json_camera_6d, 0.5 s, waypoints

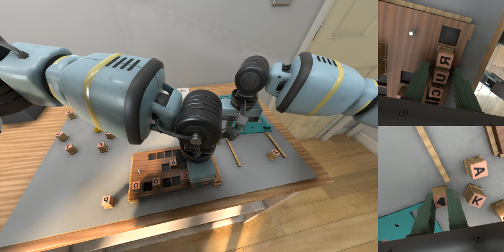R 149 19 481, -1 68 73, -100 -5 3, 17. L 15 131 369, -1 68 73, 19 72 -67, 34. Base. Head 0 47. Camera 1222, 0 -68 -73
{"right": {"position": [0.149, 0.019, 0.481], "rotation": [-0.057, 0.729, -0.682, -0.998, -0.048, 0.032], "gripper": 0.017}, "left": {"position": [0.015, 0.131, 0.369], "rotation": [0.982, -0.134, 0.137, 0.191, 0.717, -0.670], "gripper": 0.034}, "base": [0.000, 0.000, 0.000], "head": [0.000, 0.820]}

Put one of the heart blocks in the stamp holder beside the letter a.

{"right": {"position": [0.147, 0.000, 0.458], "rotation": [-0.074, 0.728, -0.681, -0.997, -0.061, 0.044], "gripper": 0.000}, "left": {"position": [-0.008, 0.097, 0.351], "rotation": [0.999, -0.022, 0.026, 0.034, 0.730, -0.683], "gripper": 0.034}, "base": [0.000, 0.000, 0.000], "head": [-0.002, 0.820]}
